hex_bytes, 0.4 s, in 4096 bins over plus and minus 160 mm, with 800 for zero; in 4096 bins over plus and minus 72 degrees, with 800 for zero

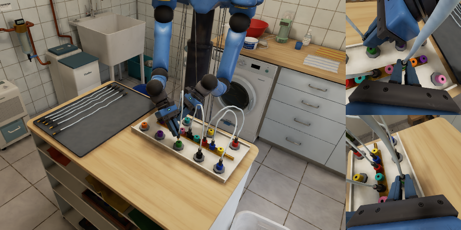R 54 730 850, 48 71 -51, -73 0 -68, 13. L 63 728 963, -61 73 -31, -45 0 89, 13. Base. Camera 820, 3 60 80, 100 -5 0

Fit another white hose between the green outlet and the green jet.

79D8038B1800800800FFF7977FA8BC7F97FD804FFF800800800
